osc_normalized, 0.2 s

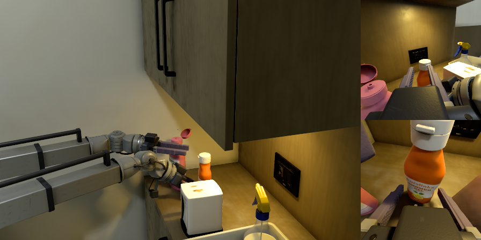R 940 127 57, 79 7 -60, 9 -100 0, 80. L 897 175 189, 86 -50 -5, -51 -86 0, 32. Camera 539 -1026 744, 26 90 -34, 96 -28 -2

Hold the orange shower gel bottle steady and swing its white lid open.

[0.045, 0.008, -0.001, 0.002, 0.000, 0.004, 0.00, 0.021, -0.010, 0.001, 0.000, 0.000, 0.000, 0.20]
